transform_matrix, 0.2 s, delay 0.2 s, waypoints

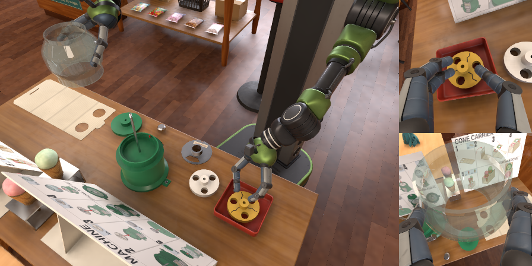R 671 -251 1107, 82 4 -57, 5 -100 0, 126, tips 0 -77 144, 12 77 145, -12 74 146. L 524 242 838, 70 24 -67, 6 -96 -28, 36, tips 0 25 145, 12 -30 147, -12 -26 148. Base. Camera 873 438 1502, -45 -49 -75, -74 67 0
right matrix: 0.573 0.053 0.818 0.671 0.031 -0.999 0.042 -0.251 0.819 0.001 -0.574 1.107; gripper: 0.126; thumb: 0.000 -0.077 0.144; index: 0.012 0.077 0.145; middle: -0.012 0.074 0.146
left matrix: 0.712 0.057 0.700 0.524 -0.158 -0.958 0.238 0.242 0.685 -0.280 -0.673 0.838; gripper: 0.036; thumb: 0.000 0.025 0.145; index: 0.012 -0.030 0.147; middle: -0.012 -0.026 0.148
base: 0.000 0.000 0.000

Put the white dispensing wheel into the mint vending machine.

right matrix: 0.573 0.053 0.818 0.671 0.033 -0.999 0.042 -0.252 0.819 0.003 -0.574 1.108; gripper: 0.121; thumb: 0.000 -0.034 0.152; index: 0.012 0.029 0.153; middle: -0.012 0.035 0.153
left matrix: 0.685 -0.015 0.729 0.518 -0.196 -0.967 0.165 0.151 0.702 -0.256 -0.665 0.862; gripper: 0.035; thumb: 0.000 0.026 0.145; index: 0.012 -0.026 0.147
